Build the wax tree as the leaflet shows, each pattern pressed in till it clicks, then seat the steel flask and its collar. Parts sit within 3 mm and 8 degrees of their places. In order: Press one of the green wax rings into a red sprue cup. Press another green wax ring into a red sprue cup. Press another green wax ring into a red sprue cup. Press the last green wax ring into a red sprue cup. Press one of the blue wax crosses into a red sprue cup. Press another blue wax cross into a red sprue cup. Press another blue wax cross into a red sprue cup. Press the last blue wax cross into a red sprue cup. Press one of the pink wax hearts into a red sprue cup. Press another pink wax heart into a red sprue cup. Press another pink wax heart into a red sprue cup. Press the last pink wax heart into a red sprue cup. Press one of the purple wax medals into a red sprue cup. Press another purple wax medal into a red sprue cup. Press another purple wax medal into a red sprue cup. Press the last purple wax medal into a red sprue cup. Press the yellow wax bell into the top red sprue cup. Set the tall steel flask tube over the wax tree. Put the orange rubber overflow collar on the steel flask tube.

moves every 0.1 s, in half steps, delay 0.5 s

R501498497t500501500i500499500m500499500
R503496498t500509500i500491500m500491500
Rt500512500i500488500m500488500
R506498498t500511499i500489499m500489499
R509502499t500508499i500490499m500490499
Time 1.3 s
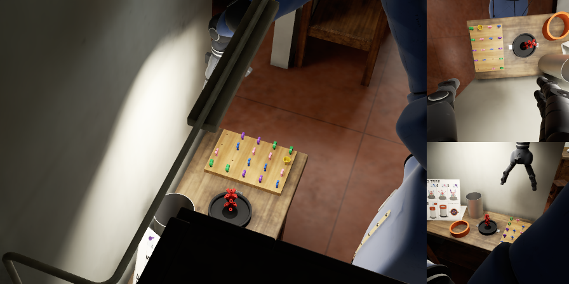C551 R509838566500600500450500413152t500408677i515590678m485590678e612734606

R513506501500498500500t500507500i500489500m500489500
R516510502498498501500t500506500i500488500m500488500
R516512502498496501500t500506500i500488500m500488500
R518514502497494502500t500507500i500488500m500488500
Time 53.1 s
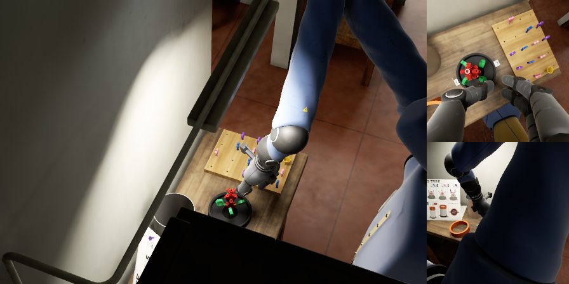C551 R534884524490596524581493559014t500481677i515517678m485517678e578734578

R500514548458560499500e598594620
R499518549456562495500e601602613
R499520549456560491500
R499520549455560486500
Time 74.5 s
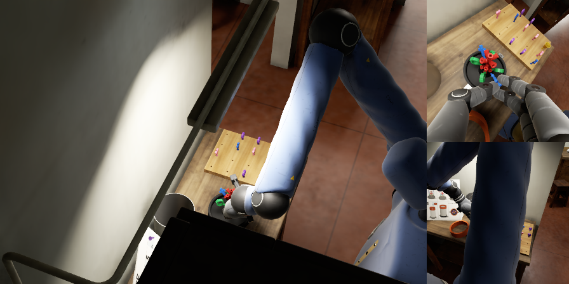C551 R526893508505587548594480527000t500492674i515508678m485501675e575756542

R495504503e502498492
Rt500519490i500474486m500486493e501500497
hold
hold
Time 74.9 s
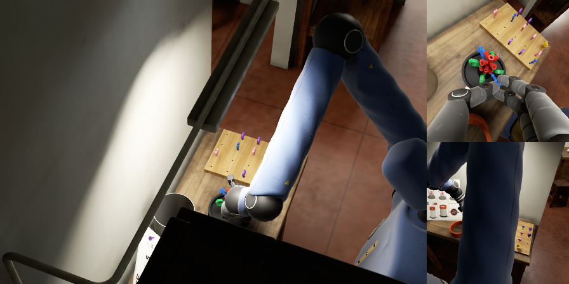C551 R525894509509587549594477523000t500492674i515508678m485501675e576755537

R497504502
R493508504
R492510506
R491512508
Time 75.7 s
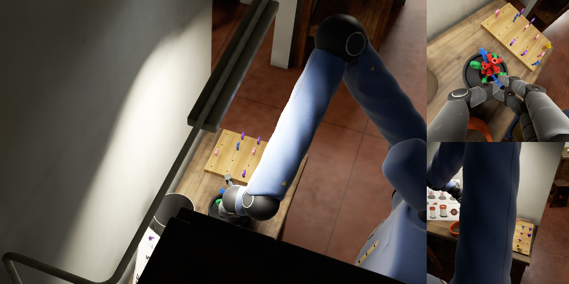C551 R524895511509587549594477523000t500493674i515508678m485501675e577754535

R505498497
R505496497
R505498497
R505498497
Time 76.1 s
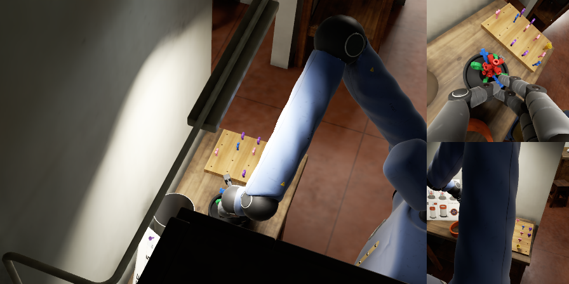C551 R523896511509587549595477523000t500494673i515510678m485502675e576754535

hold
hold
R501498497
hold
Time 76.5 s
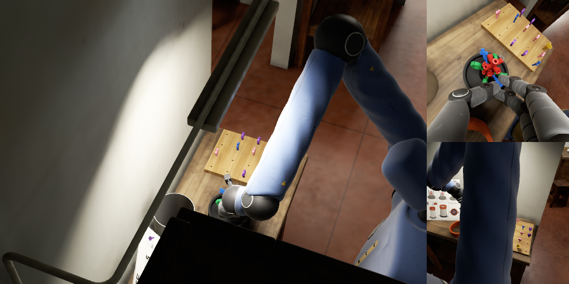C551 R524895511509587549594477523000t500494674i515509678m485502675e577754535

hold
hold
hold
hold
hold
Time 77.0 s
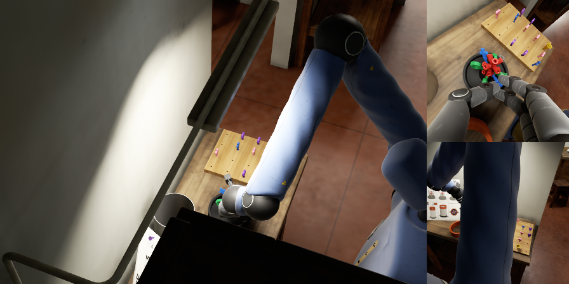C551 R524895511509587549594477524000t500494674i515509678m485502675e577754535

Rt500521488m500486493
Rt500519488i500479490m500487493
Rt500509495i500490496m500495497
Rt500498500i500500501m500502500
R501498497t500496500i500502500m500504501
Rt500495500i500503500m500505501
Rt500495499i500503499m500506500
Rt500497500m500504500
Rt500499500i500502500m500502500
Rt500501500i500502500m500499500
R506492494t500502500m500499500
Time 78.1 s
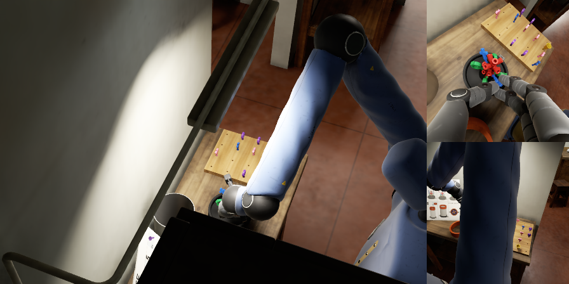C551 R524895511509587549594477524000t500491674i515511679m485504676e577754535

R513480487i500500499
R520466482t500499501i500499500m500504501
R522452486t500497502m500505502
R518442505493506504500m500505502
R510438529485514510500t500498502
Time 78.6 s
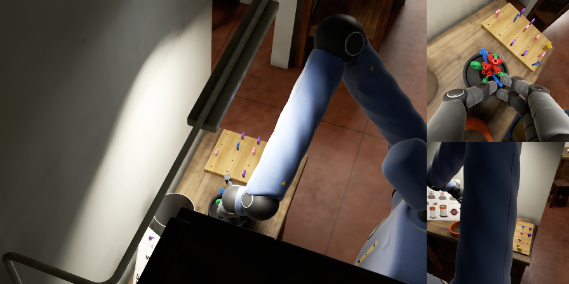C551 R524895511509587549594477523001t500487674i515514678m485508676e577754535

R504444550478522514500t500498501m500502501e575480604
R501456557475528517500e580490617
R500464555472530519500e572508635
R497476557471530517500m500501500e564528652
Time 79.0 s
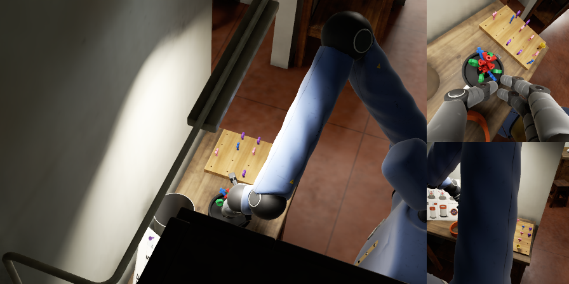C551 R527889508509587549594477524002t500487675i515514678m485510676e582751534

R497488562468532516500e561544654
R496498563467534515500
R497504562466534513500
R497512562466534510500
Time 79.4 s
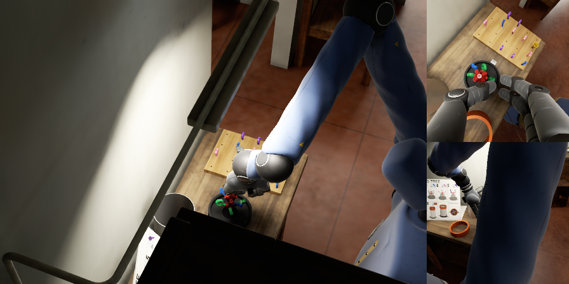C551 R528878517506593535599490512006t500485676i515514678m485513678e597746555

R499518563465536509500
R498524566461538506500e573602636
R499526568460538505500e579610627
R497526572456540503500e584620620
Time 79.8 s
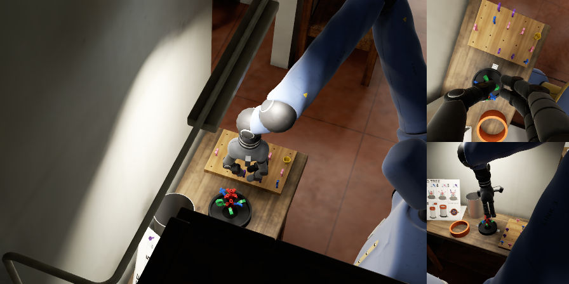C551 R527875530499599512599502489007t500485676i515514678m485514678e611755587

R495526573454540499500
R496528574452538496500
R497530579450538493500
R496532582453534490500
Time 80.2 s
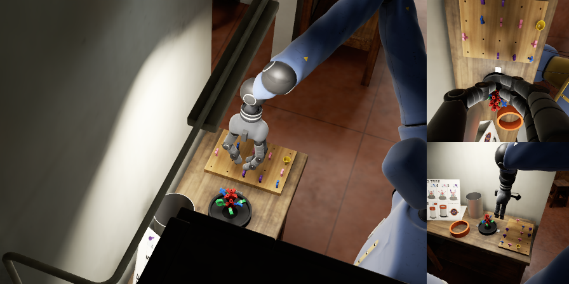C551 R526879543493599486593501462007t500485676i515514678m485514678e625773616

R497534579461528492500e564600546
R496532567475518495500e544564526
R498530554488510496500
R498526533
